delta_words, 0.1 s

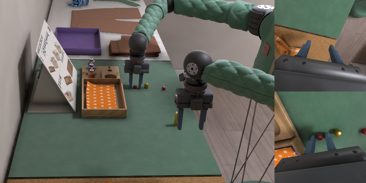R 42 877 1912, 0 100 0, 99 0 10, 31. L 211 710 1270, 0 100 0, 99 0 11, 59. Camera 891, 3 43 90, 100 -6 0

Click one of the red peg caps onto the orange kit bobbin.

R right 0 tipaway 0 close 31 L right 0
